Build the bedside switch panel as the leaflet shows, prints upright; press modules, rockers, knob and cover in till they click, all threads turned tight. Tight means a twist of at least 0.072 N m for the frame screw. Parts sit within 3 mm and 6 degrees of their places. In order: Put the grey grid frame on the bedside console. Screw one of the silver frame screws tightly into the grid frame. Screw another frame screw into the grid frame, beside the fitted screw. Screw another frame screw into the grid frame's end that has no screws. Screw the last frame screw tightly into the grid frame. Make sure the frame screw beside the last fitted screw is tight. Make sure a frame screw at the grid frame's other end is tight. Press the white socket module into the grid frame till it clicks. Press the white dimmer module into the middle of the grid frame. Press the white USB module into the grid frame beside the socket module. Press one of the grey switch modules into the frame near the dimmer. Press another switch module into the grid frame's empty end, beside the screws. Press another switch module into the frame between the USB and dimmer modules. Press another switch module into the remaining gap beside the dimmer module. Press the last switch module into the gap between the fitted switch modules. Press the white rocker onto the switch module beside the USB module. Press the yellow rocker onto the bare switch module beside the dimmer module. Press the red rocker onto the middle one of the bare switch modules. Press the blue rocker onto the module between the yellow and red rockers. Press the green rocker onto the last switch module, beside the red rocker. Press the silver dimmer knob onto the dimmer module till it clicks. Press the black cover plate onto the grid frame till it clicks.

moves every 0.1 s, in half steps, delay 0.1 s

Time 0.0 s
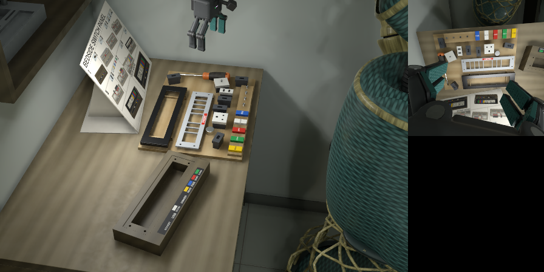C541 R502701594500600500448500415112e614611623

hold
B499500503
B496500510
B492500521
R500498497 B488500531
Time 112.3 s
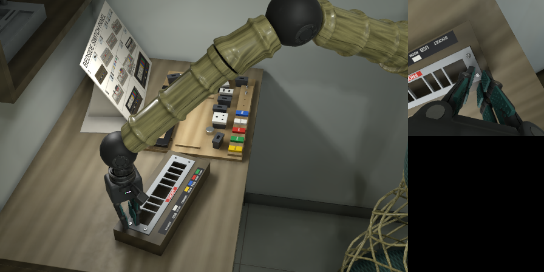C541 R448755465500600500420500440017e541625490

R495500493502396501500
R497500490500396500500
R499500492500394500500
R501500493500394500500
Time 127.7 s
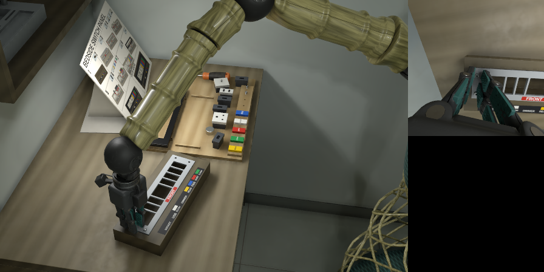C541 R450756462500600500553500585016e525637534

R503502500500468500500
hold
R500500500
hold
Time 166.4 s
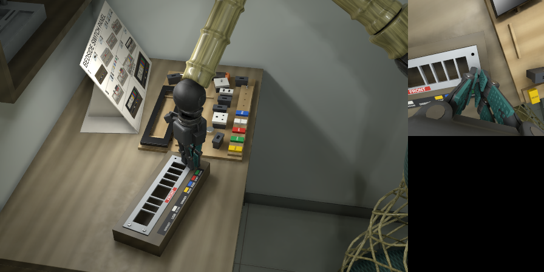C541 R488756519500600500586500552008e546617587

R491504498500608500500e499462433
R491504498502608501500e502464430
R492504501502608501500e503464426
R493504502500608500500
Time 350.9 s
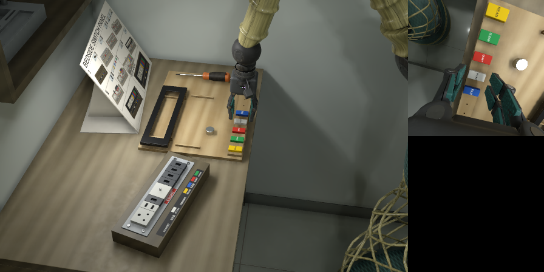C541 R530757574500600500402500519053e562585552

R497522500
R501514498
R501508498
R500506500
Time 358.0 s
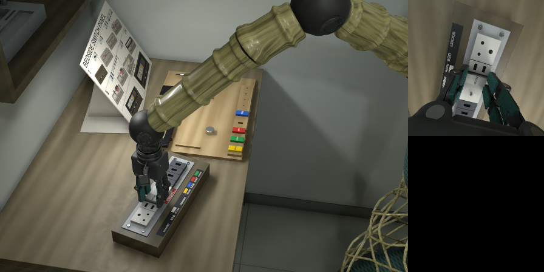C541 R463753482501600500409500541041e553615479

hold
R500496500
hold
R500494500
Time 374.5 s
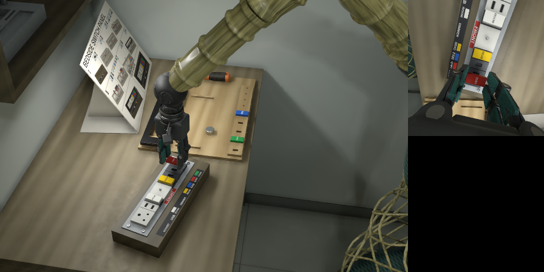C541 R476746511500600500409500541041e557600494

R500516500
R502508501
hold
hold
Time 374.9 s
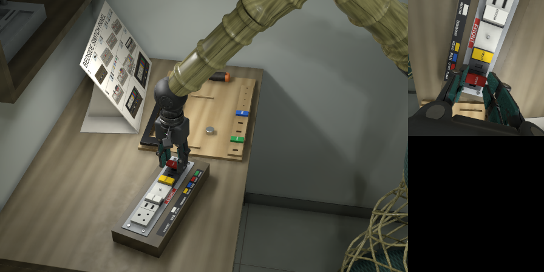C541 R476749511500600499409500541041e556601494

hold
R501506498
R502512497501500498500
R501512498
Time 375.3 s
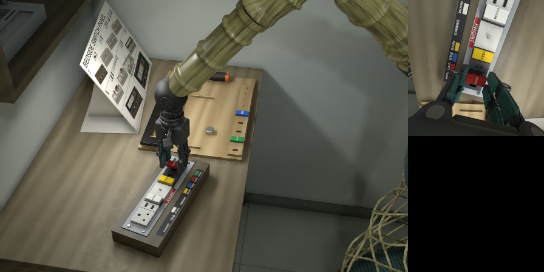C541 R476750511500600500409500541041e555602494

R500508500
R500504500
R501504498
R501504498
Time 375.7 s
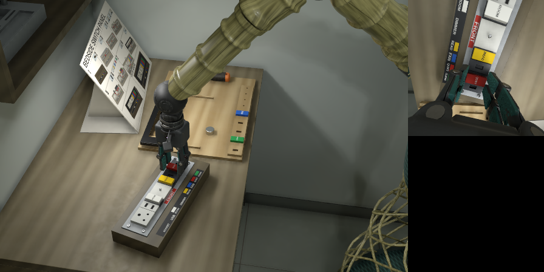C541 R476752511500600500409500541041e554603494

hold
hold
hold
R500504500
R500508500
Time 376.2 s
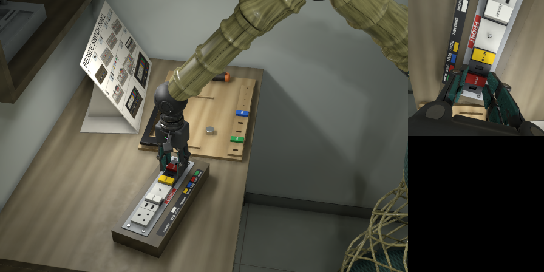C541 R476752511500600500409500541041e554604494

R500512500
R500518500
R501520498
R500522500
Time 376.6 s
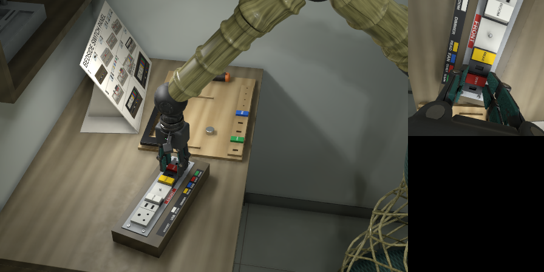C541 R476753511500600500409500541041e553604494

R500516500
R500508500
R500502500
R501498498
R501496498
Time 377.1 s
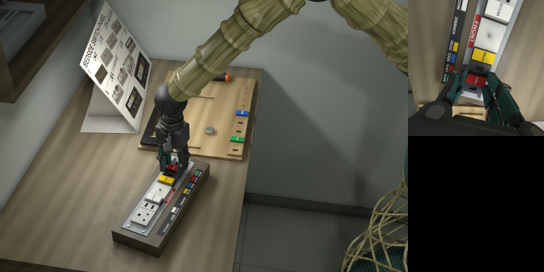C541 R476753511500600500409500541041e554604494

hold
hold
R500496500500500500512
hold
hold
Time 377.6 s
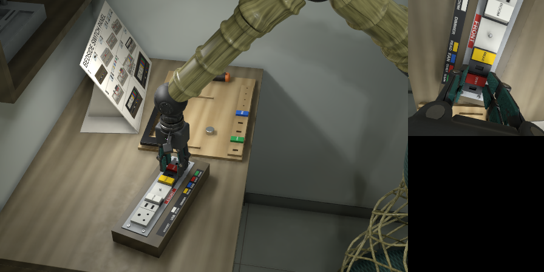C541 R476753511500600500409500541045e554604493

hold
R502494501
R503482500
R508480506
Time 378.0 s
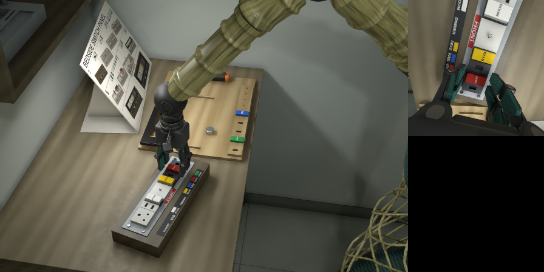C541 R476751511500600500409500541054e555603493

R515490520500498500500
R529498541500496500500
R543500562500494500500
R558500579500494500500
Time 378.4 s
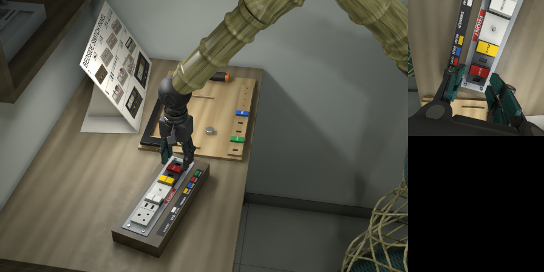C541 R481749517500600500408500540053e557598500

R568498592500492500500
R573500598500492500500e512460588
R573500601501490498500e512464591
R573500601501490498500e515468588
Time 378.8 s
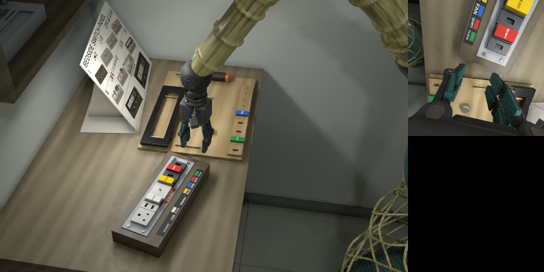C541 R496749537500600500406500534053e559589518

R574500599500492500500e516472586
R574500599500492500500e519474586
R575498602501490498500e520478587
R572498600501490498500e523482587
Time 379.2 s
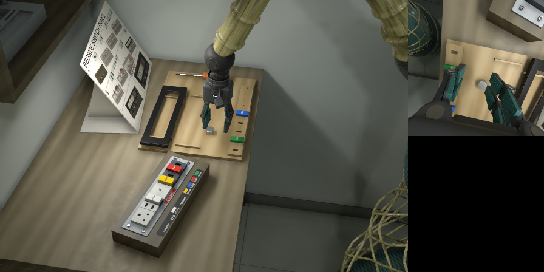C541 R513749560499600499404500527053e564583540

R568500594503492500500e525486581
R561502584503494500500
R550504570501494498500
R534512547
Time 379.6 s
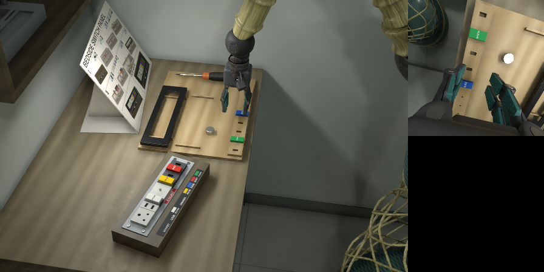C541 R526750577499600499402499521053e568581554

R519520528503498500500
R509520515
R503514505
R500508500
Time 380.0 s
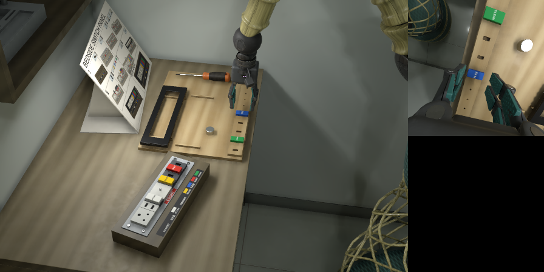C541 R531753584500600500402500519053e568583562

hold
hold
hold
R500512500
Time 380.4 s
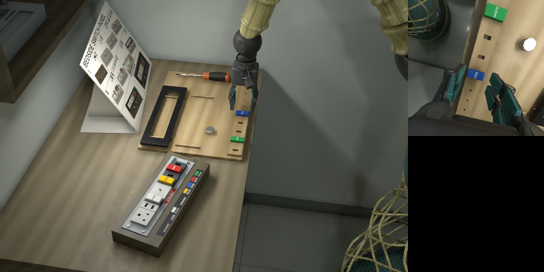C541 R531754585500600500402500519053e567584562

R500524500501500498500
R500526500
R500520497
R501514498
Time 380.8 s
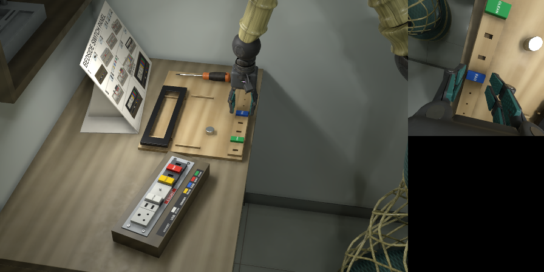C541 R531759585501600501402500519054e563587563

R503510500
R501506498
R500504500
hold
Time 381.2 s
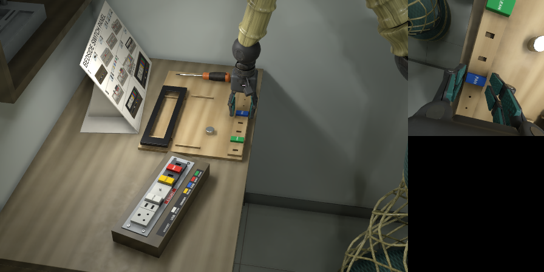C541 R531761585500600501402500519054e562589564

hold
R501498498
hold
R501498498500500500460
R500500500500500500460
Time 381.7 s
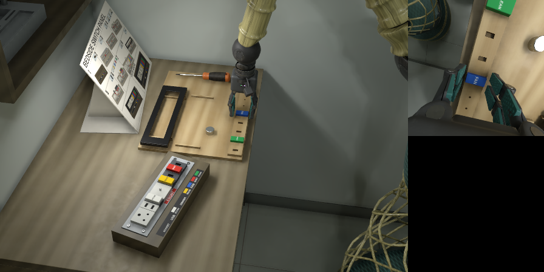C541 R531761585500600501402500519054e562589564

R500500500500500500460
R500500500500500500490
R501498498500500500490
R501490498500500500490
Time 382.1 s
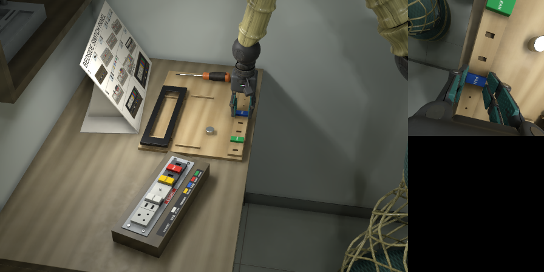C541 R531761585500600501402500519041e562588564

R500480500
R500466500
R500452497
R491442485
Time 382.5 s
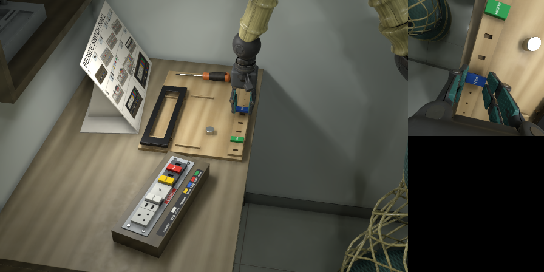C541 R531756585500600501402500519041e565585562

R481442470500502500500
R466458450500504500500
R452476432500506500500
R442492419498506499500e483506428
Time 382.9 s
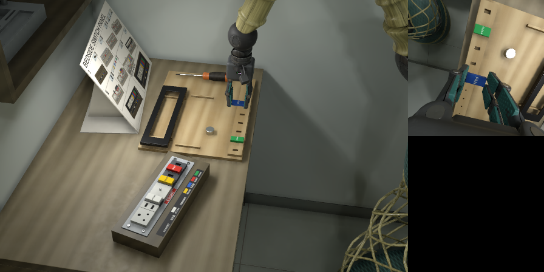C541 R524745574500600501402500522041e570579546

R435496408498508499500e479514427
R435498405500508500500
R433500404499508502500
R431500403499508502500
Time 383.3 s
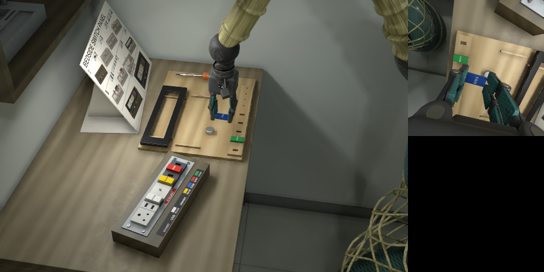C541 R511744557501600501404501527041e566582532

R433500404499508502500
R433500404499508502500
R431498403499508502500
R431498403499508502500
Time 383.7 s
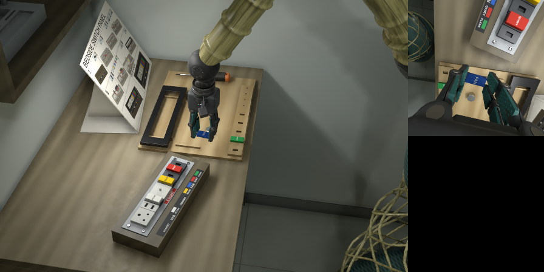C541 R496745536501600501406501533041e562588513

R432500406499508502500
R435500411499508502500
R440498417499506502500
R452498432499506502500
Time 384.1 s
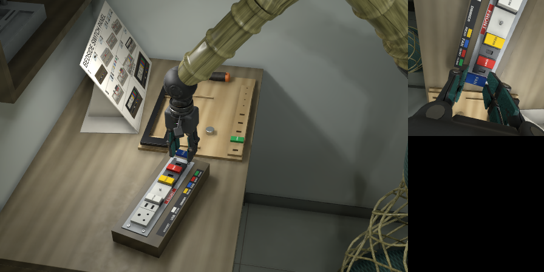C541 R481745515501600501408501539041e560596497

R464500449
R478500467499502502500
R488500483
R495510493500502500500
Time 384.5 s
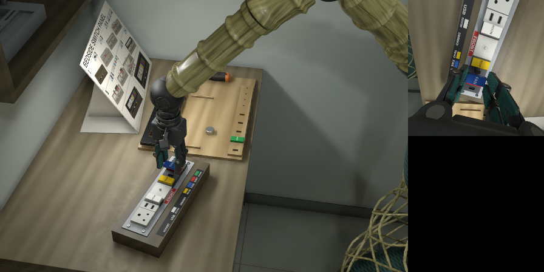C541 R474745505500600501409500541041e558602489

R498520499
R500520500
R500512500
hold
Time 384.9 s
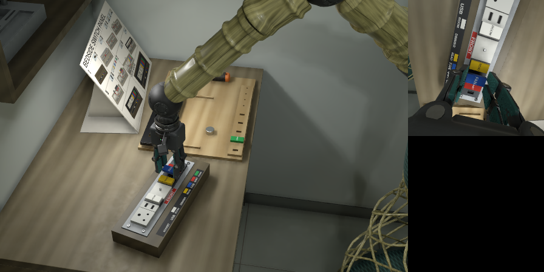C541 R474748505501600501409500542041e557604488

hold
hold
R500506500
R502512501
R502512501
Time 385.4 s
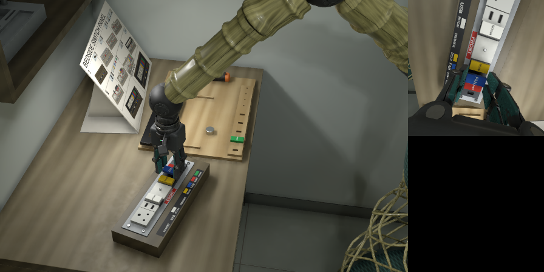C541 R474749505501600501409500542041e556605489

R500508500
R501506498
R501506498
R500506500
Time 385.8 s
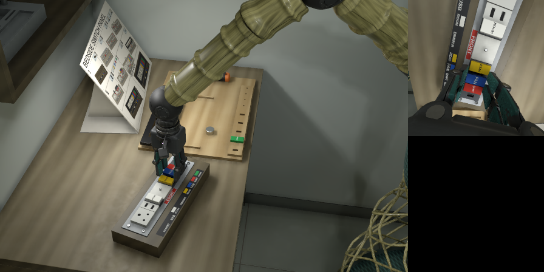C541 R474751505501600501409500542041e555606489

R500508500
hold
R500510500
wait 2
R500510500500500500512
hold
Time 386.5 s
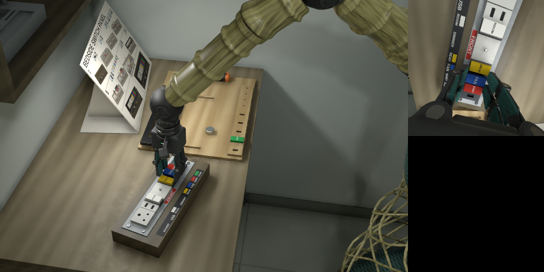C541 R474751505500600501409500542041e555606489

hold
hold
R500490500
R503476500
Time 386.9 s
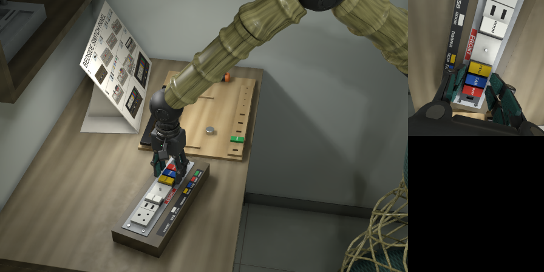C541 R474753505500600501409500542054e555606489

R508476496
R519486492
R528496487498500499500
R532502485
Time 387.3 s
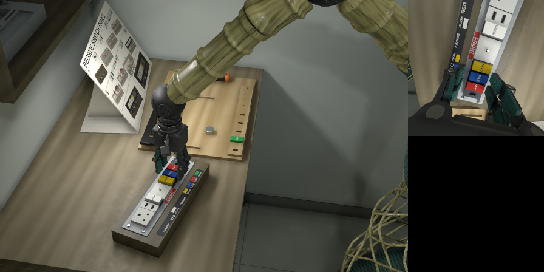C541 R477749504500600501409500542054e558603488

R527508488e507492501
R513516493
R504522498
R501520498
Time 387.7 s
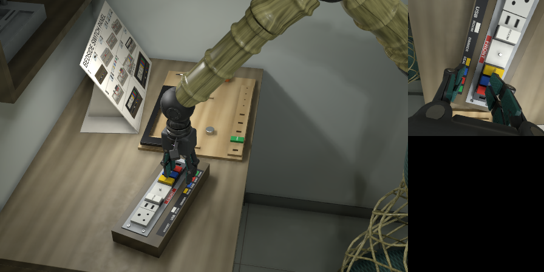C541 R481751502500600500409500542054e559602488

R503518500
R503522500
hold
R503522500
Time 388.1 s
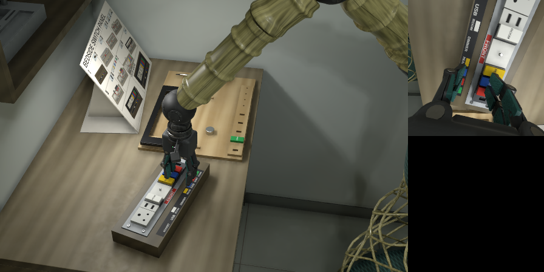C541 R481752502498600501409498542054e559602487

hold
hold
R504506498
R504490498
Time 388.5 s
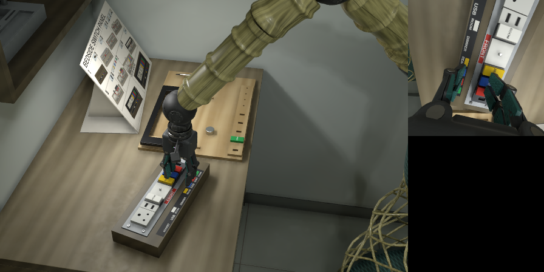C541 R481752502498600501409497542054e559603487

R503476500
R503466502
R511486511498498499500
R520510523500496500500
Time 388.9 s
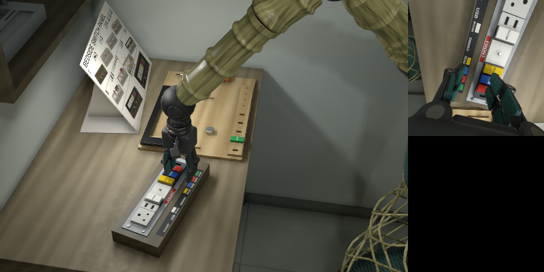C541 R482747502500600500409500541053e561599488

R533516539500494500500
R549506554500492500500
R561498568500492500500
R566496578500490500500
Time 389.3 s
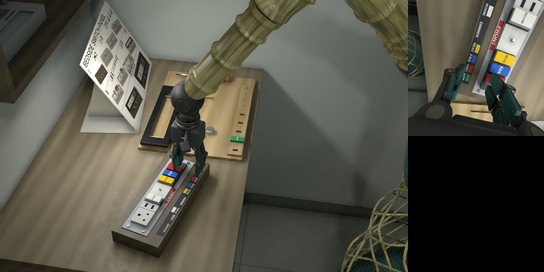C541 R489750510500600500407500537053e561596494

R569500580500488500500
R569500580501490498500
R569500580501490498500
R569500577500490500500
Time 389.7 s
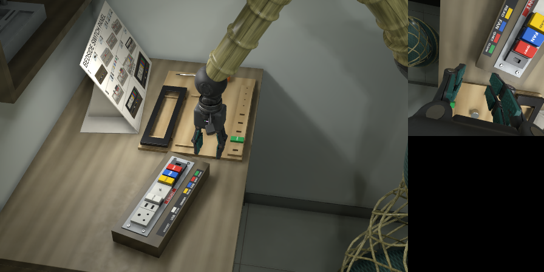C541 R504749527500600500405500530054e563588509

R568500579500490500500
R564500574501490498500
R553502559501492498500
R539506544501494498500
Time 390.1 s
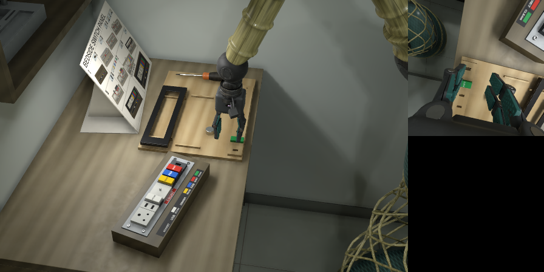C541 R519749544500600499403500522054e566582527

R525516530503496500500
R513522516
R506520505501498498500
R502512501
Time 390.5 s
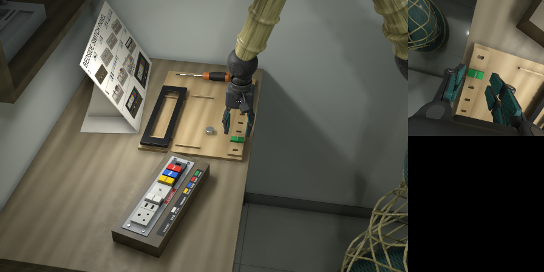C541 R525752551500600500402500519054e565582535

hold
hold
hold
R500512500
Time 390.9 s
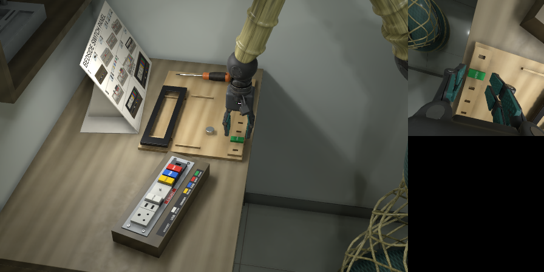C541 R525754552500600500402500518054e564583535

R500524500
R499528502
R499522502
R500514500
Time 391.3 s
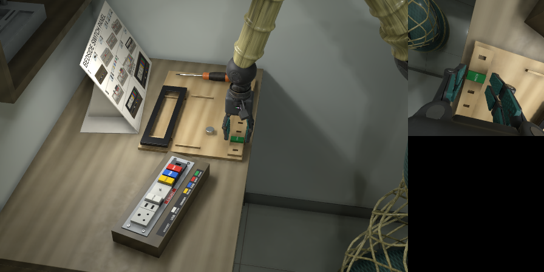C541 R525759552501600500402500518054e561586537

R501508498
R501506498
R500504500
hold
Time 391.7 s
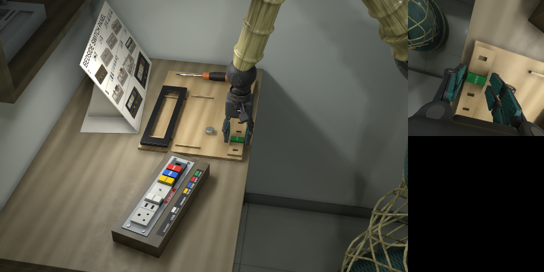C541 R525761552500600500402500518054e558588538

hold
hold
R501500498500502500460
R501500498500502500460
R500500500500500500460
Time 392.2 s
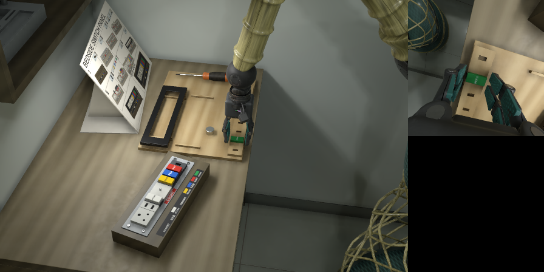C541 R525761552500600500402500519045e558588538

R500500500500500500490
R500494500500500500490
R500486500500500500490
R501474498
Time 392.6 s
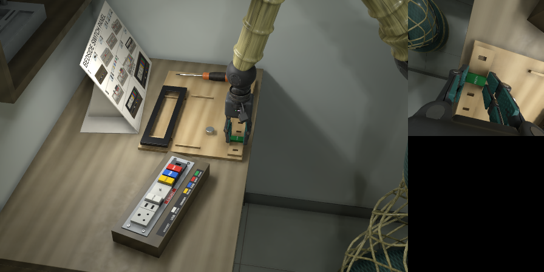C541 R525760552500600500402500519041e558588538

R501458498
R495446493e541466477
R482440484501502498500e541468464
R464448472501506498500e531480448
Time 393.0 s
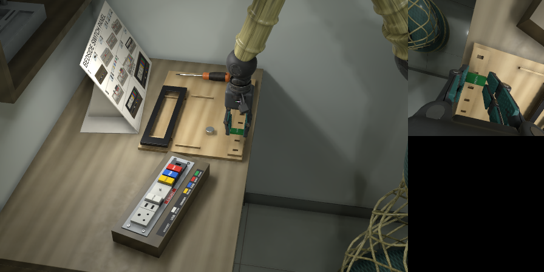C541 R524751551500600500402500520041e565582535

R445464457500508500500e511498440
R431484446500510500500
R418494436500512500500
R410500429499514502500
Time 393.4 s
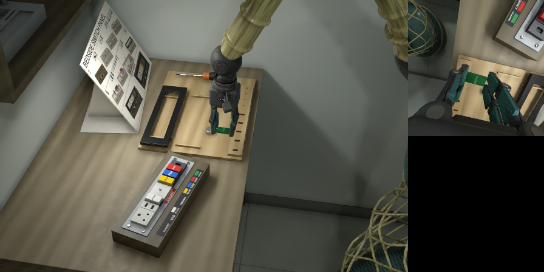C541 R511744541501600501403501526041e568581521

R410500429499514502500
R415500433499512502500
R417500434499512502500
R429500441499512502500
